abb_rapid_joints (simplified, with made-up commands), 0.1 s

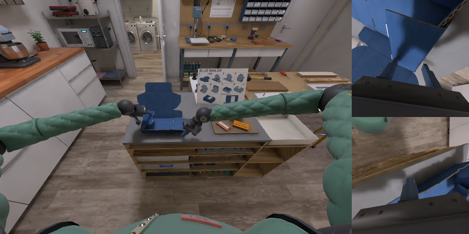R joints 86 47 -114 121 -98 40 -107, 603 -67 799, 0 50 -87, 2 87 50, 0. L joints 62 57 -80 118 45 -53 74, 756 195 848, 55 -31 -78, 3 94 -35, 63. Torso joints 668. Base. Camera 142 -3 1429, 71 -2 -71, -3 -100 0
T_ROB_R: MoveAbsJ [85.8,46.9,-113.6,120.8,-98.2,39.7,-106.8], v10, fine, tool0;
T_ROB_R: g_MoveTo 0.0;
T_ROB_L: MoveAbsJ [61.7,56.8,-79.6,118.1,45.4,-53.1,74.2], v10, fine, tool0;
T_ROB_L: g_MoveTo 62.9;
Set_torso [667.8];
Set_base [0.0,0.0,0.0];

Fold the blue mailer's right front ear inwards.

T_ROB_R: MoveAbsJ [85.4,44.4,-113.0,117.4,-96.7,39.3,-107.8], v200, fine, tool0;
T_ROB_L: MoveAbsJ [61.0,57.4,-79.5,117.5,46.5,-50.1,72.5], v40, fine, tool0;
T_ROB_L: g_MoveTo 60.4;
